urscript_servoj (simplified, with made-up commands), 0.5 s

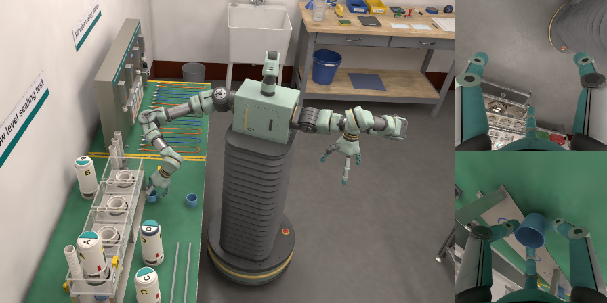R joints 61 60 -79 116 91 -123 48, 441 -407 51, 16 -43 -89, 66 71 -23, 46, tips 0 -31 146, 27 16 146, -27 15 146. L joints 152 75 -116 118 -120 149 -119, 304 400 389, 0 0 -100, -26 -97 0, 142, tips 0 82 147, 71 -41 147, -71 -41 147. Torso joints 358. Base. Camera 1635 355 1447, -74 -24 -63, -35 94 5
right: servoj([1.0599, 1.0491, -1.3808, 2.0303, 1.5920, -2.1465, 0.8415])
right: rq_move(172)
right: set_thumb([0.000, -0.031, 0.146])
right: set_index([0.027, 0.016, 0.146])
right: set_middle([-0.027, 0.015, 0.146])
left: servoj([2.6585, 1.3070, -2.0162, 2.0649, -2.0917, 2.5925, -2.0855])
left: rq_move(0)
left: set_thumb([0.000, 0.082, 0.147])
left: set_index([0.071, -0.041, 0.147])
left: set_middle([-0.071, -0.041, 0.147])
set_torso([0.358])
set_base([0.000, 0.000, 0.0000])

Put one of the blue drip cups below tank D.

right: servoj([1.0546, 1.0526, -1.3757, 2.0201, 1.5805, -2.1333, 0.8229])
right: rq_move(198)
right: set_thumb([0.000, -0.026, 0.145])
right: set_index([0.022, 0.012, 0.145])
right: set_middle([-0.021, 0.011, 0.144])
set_base([0.000, 0.000, -0.0004])
